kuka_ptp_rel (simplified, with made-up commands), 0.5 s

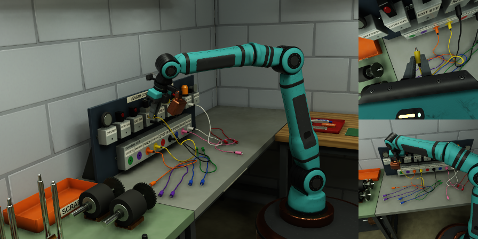R joints -60 8 85 -19 73 -123, 486 598 274, 39 5 -92, 12 -99 -1, 14. Camera -695 1761 668, 64 -72 -25, -75 -65 -5

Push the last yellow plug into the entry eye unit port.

PTP_REL {A1 2.26, A2 5.17, A3 -0.70, A4 -0.53, A5 -6.53, A6 -3.68}
GRIP(0.3)
